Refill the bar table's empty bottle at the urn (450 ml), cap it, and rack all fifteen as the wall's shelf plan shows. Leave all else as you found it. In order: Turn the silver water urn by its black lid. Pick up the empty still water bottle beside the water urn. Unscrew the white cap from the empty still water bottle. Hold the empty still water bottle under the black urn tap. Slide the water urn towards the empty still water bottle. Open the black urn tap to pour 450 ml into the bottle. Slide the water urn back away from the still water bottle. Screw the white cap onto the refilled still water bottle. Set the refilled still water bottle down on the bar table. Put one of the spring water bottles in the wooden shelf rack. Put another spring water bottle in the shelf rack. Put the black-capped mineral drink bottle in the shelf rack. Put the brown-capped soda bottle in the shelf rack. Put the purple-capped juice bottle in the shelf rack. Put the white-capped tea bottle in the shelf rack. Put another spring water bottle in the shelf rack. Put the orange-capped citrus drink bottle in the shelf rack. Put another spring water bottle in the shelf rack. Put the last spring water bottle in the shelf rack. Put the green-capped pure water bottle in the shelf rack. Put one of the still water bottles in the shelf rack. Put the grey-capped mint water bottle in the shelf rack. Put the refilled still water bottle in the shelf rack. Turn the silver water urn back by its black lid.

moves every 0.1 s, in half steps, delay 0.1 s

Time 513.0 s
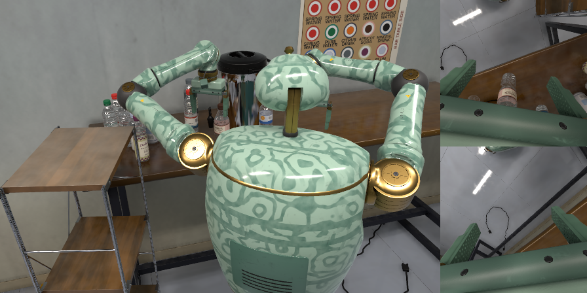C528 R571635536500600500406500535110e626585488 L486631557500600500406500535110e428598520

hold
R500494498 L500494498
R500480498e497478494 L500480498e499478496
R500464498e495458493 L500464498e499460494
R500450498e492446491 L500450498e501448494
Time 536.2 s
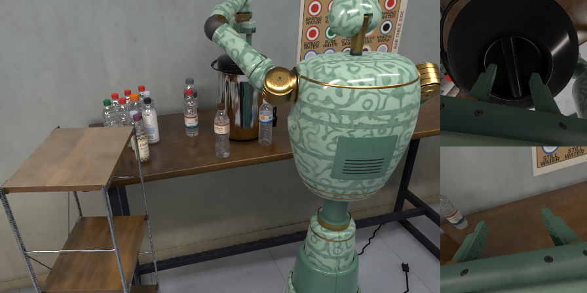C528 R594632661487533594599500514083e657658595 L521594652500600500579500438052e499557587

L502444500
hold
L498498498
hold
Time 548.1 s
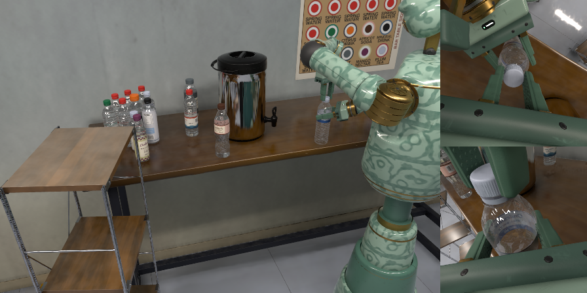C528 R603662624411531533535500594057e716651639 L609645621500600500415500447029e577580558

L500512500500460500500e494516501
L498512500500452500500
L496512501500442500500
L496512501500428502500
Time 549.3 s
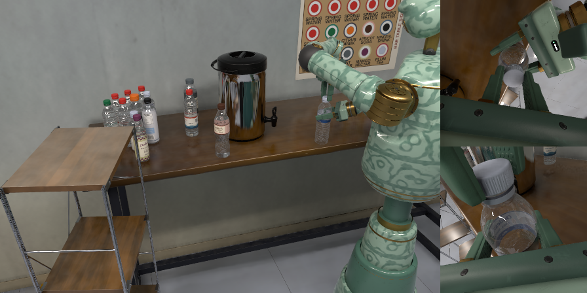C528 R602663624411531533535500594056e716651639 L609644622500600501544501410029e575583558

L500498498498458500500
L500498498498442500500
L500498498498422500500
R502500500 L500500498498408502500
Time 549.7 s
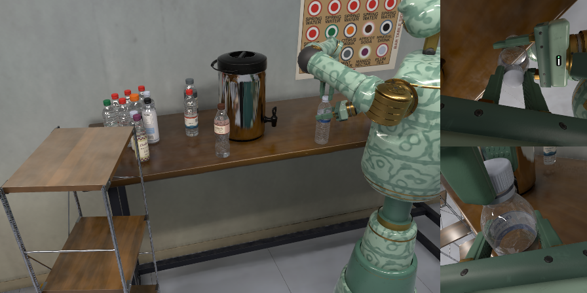C528 R602663624411531533535500594056e716651639 L609644622500600500580500439029e575584559

L500500498498400502500
L502500498500396500500
L502500498500396500500e494516499
L501500496498396500500
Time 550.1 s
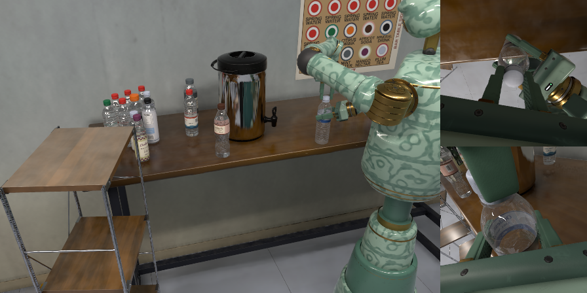C528 R603663624411531533535500594056e716651638 L609644622500600501599500510029e574586559

L500500498498396500500
L502500498498396500500
L502500498498396500500
L502500498500396500500
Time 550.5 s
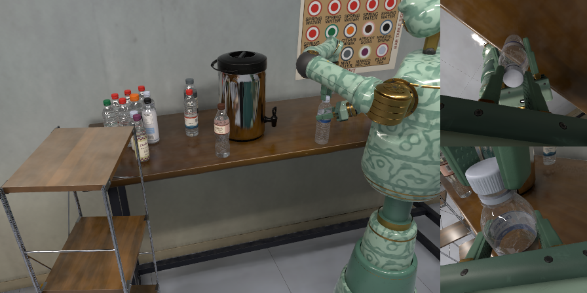C528 R603663624411531533535500594056e716651638 L609644622500600500571500570029e574588559

L502500498500396500500e499522504
L502500498498396500500
L502500500498396500500
L502500500500396500500
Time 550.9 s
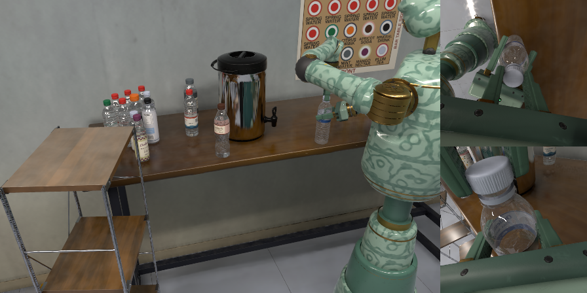C528 R603663624411531533535500594056e716651638 L609644622500600500493500600029e574592559

L502500500500396500500
L502500500500396500500
L502500500500402500500
L502502500500438500500
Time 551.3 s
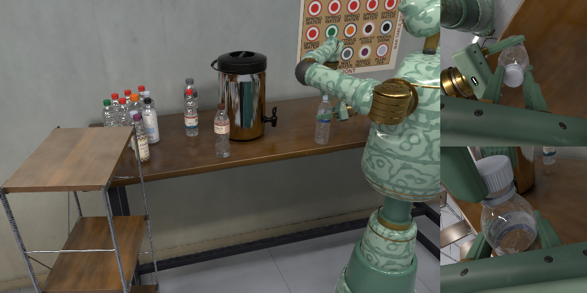C528 R603663625411531533535501594056e716651638 L609644622499600500426500568029e573596560

L502502500500476498500
hold
hold
L500502500500482500500
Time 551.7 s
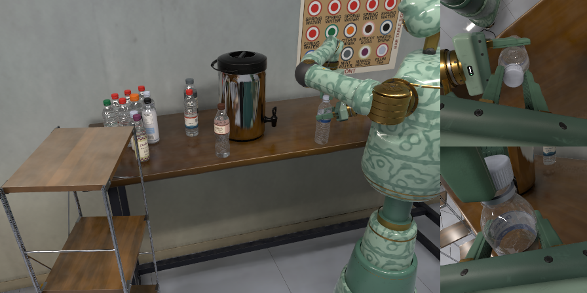C528 R603663625411531533535501594056e716651638 L609644622500600500419500559029e573596560

L502502500500460500500
L502502500500440500500
L500502500500432500500
L500502500500452500500
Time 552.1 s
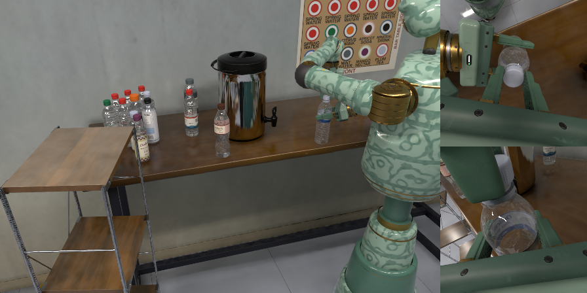C528 R602663625411531533535500594056e716651638 L609644622500600500403500523029e573598560

hold
hold
hold
L500490502
L500476502
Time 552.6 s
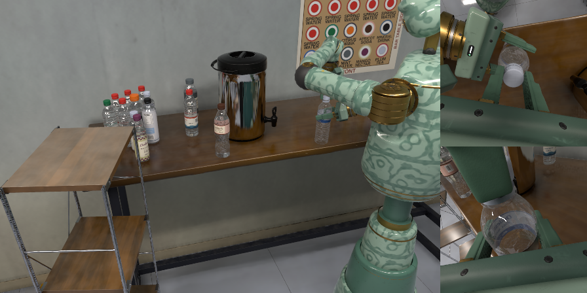C528 R602663624411531533535500594056e716651638 L609644621500600500401500515029e574598560

L500454500e504480501
R499496496 L502446498e509470503
R493484483500496500500 L502462498
R486474462500492500500
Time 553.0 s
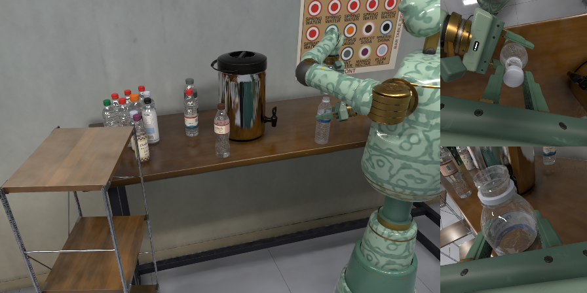C528 R602662624411531533535500594056e715651638 L609635622500600500401500515029e574593560

R472478432500488500500 L500498500
R460488407500484500500 L496504501500502500500
R455502402500482500500 L488522498500514500500
R455520410500484502500 L475544496500530500500
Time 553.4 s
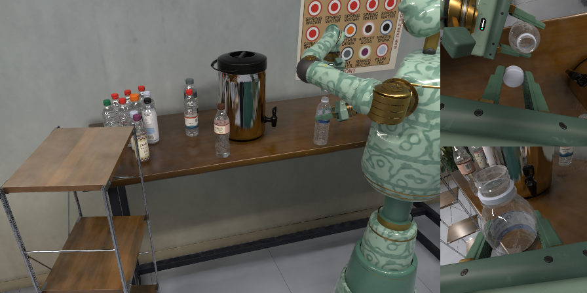C528 R596659609408531524526500597056e703657634 L609635622500600500401500517029e574594560

R455544426500490502500 L463564496502542500500
R456566442500494500500 L457578495502550500500
R454584455 L454584493500556500500
R455594461 L454584493500556500500
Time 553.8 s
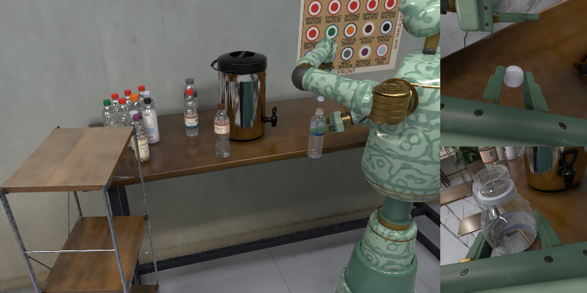C528 R586669594407531519519500598056e694664625 L601650621500600500412500548029e568602556

R456598465e465522459 L455582495500554500500
R456598469 L455582495500554500500
R453598475500496500500 L455584495502556500500
R450598480500494500500 L455584495502556500500
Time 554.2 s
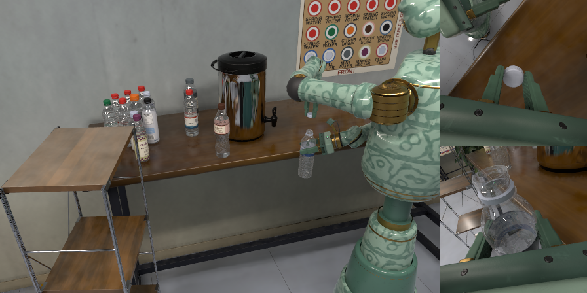C528 R577687588407530519519500598056e688668618 L592666620500600499435501576029e566608553

R447598485500492498500 L455582495502554500500
R449594488500490498500 L457582495502552500500
R458578493498490498500 L467578495500540500500
R469558497498492498500 L479568497500526500500
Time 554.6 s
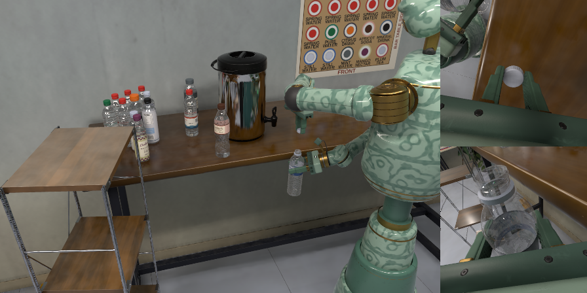C528 R564710583406530513513500599056e676669607 L581686618501600500474500597029e564618550

R486534500 L492552499502512502500
L498538500502504502500
R502502500 L502520500
L502506500
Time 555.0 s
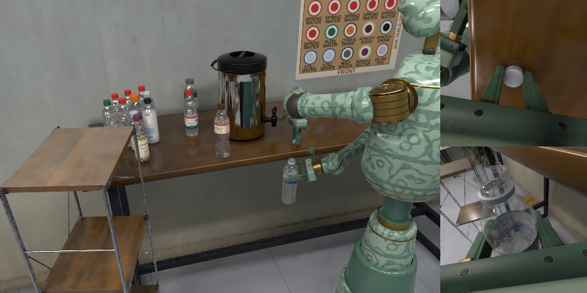C528 R561715583405531510510501599056e673669605 L579696618500600500482500598029e566623550

hold
hold
L500500500
L500498500500500500517
hold
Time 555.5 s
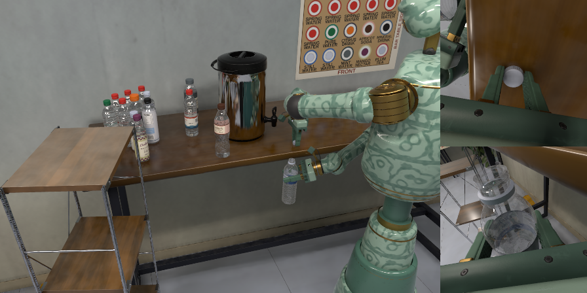C528 R561716583405531510511501599056e673669605 L579697618500600500482500598035e566623550

hold
hold
L502494498
L500472500
L498452502500504502500
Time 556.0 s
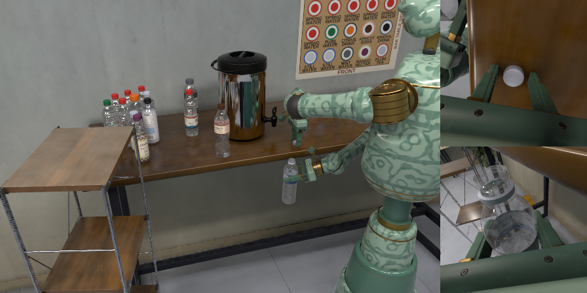C528 R561716583405531510511501599056e673669605 L579694618500600500483500598046e565622550

L488450514506522509500
L478460526513542518503
L471470535516556526500
L470474539515560530500
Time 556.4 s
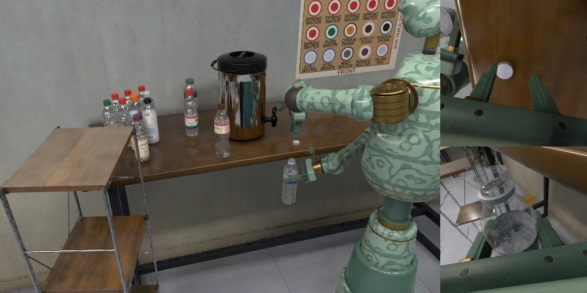C528 R561716583405531510511501599056e673669605 L575685623489599509510492599049e564615550

L472474541515562532500
L472472541516560536503
L466466542515552544500
L462460543516540548500
